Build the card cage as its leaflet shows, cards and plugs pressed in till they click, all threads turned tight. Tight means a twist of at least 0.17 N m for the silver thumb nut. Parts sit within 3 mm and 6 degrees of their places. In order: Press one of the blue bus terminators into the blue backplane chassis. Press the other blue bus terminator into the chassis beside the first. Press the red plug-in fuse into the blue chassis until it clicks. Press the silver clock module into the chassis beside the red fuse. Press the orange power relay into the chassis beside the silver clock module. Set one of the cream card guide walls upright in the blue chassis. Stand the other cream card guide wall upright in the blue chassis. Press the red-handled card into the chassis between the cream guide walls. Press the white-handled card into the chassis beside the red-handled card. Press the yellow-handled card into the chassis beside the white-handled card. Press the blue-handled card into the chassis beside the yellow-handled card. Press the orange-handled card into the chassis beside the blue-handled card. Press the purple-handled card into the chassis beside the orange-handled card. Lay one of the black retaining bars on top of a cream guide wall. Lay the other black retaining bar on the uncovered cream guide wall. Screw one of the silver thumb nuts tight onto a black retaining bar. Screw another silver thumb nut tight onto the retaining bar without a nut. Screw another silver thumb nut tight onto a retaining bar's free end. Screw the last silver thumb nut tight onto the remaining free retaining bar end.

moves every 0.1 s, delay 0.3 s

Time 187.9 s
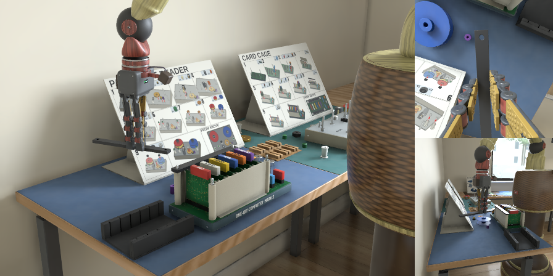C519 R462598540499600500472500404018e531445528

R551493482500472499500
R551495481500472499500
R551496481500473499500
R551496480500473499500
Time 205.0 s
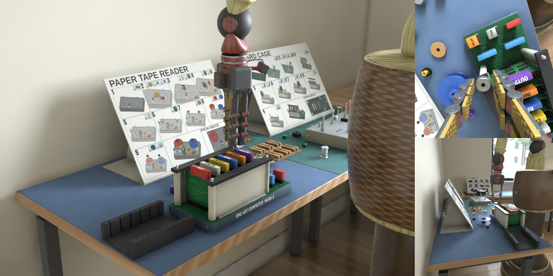C519 R515600548500600500560500420030e550432537

R501499500501445500500
R502498500500446500500
R502498500500446500500
R501498500500446500490
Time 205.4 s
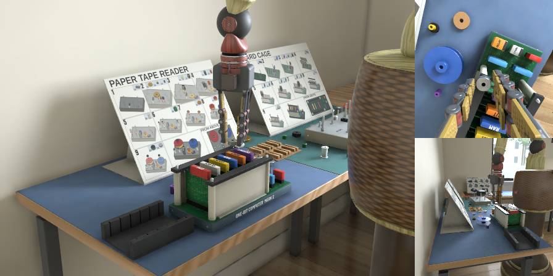C519 R515600549500600500599500486030e550432536

R501498500500446500500
R501498500500449500500
R502498500500467500500
R501498500500491500500
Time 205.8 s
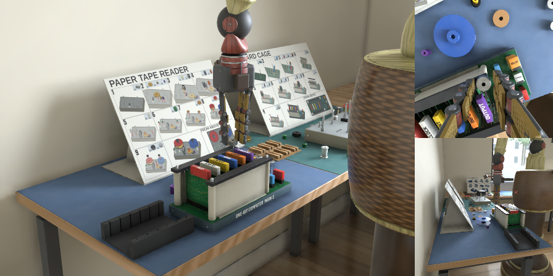C519 R515600548500600500580500560030e550432537

R501499500500521500500
R501499500500544501500
R501499500500556501496
R502499500500558500500
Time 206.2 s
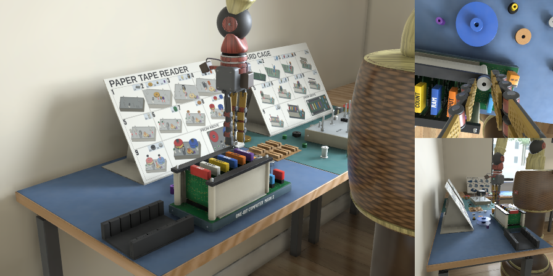C519 R515600548501600500556499583023e550432537

R502499500499558500500
R502499500499558500500
R502499500500558500500
R502499500500558500500
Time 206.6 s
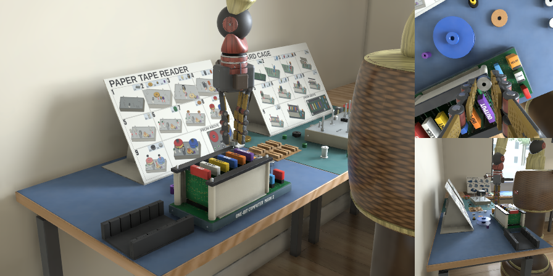C519 R515600548500600501598500520023e550432537

R502499500500558500500
R503499500500558501500
R503499500500558501500
R503498500499558500500
